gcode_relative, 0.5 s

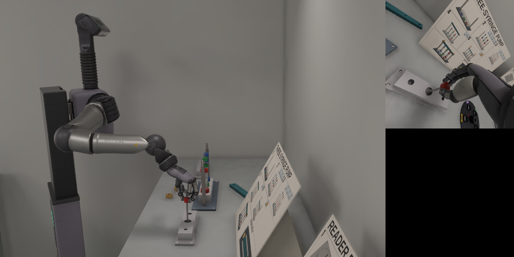R 227 -595 113, 0 0 -100, 72 -70 0, 13, tips 13 26 104, 20 50 105, 5 52 105, -8 34 52. Base. Camera -221 -1709 604, 39 90 -21, 91 -40 -4

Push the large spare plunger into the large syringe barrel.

G91 G1 X-0.1 Y0.1 Z3.2 A0.0 B0.0 C0.0 S0.0
M100 (ring) 0.0 0.0 -2.2
